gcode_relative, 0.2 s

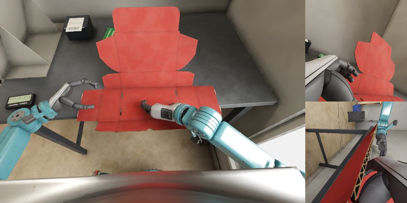R 404 -41 867, 74 1 -67, 2 100 3, 96, tips 17 -8 123, 25 108 123, 5 104 125. L 425 207 920, 0 -97 -23, -96 7 -28, 68, tips 15 -4 125, 21 -89 126, 2 -85 125. Base. Camera 127 -3 1368, 50 -2 -86, -4 -100 0

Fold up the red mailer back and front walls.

T1 G91 G1 X9.3 Y5.4 Z8.4 A-0.5 B8.0 C-0.2 S96.0
T1 M100 (thumb) -1.1 0.8 -0.1
T2 G91 G1 X-44.3 Y-5.9 Z6.3 A-1.4 B-4.0 C1.0 S68.6
T2 M100 (index) 0.0 0.3 0.0
T2 M100 (middle) 0.6 -1.6 0.0
